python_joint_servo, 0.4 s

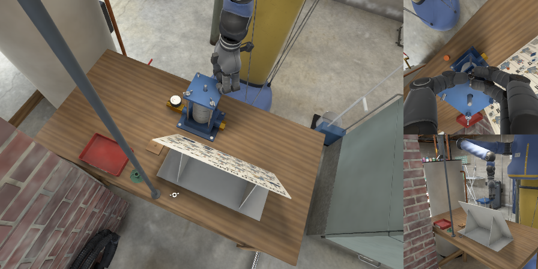R joints 99 23 -114 115 -68 -1 135, 644 -33 233, 1 0 -100, 71 70 1, 6, tips 0 -17 158, 15 14 160, -15 10 160. Torso joints 875. Base. Camera 1148 63 900, -40 -11 -91, -39 92 6
arm.servo_j([1.736, 0.405, -1.988, 2.002, -1.189, -0.023, 2.360])
arm.gripper.move(0.006)
arm.move_thumb(0.000, -0.017, 0.158)
arm.move_index(0.015, 0.014, 0.160)
arm.move_middle(-0.015, 0.010, 0.160)
torso.move(0.875)
base.move(0.000, 0.000, 0.000)

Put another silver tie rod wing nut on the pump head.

arm.servo_j([1.754, 0.402, -1.971, 2.001, -1.205, 0.001, 2.365])
arm.gripper.move(0.019)
arm.move_thumb(0.000, -0.025, 0.159)
arm.move_index(0.015, 0.021, 0.160)
arm.move_middle(-0.015, 0.020, 0.160)
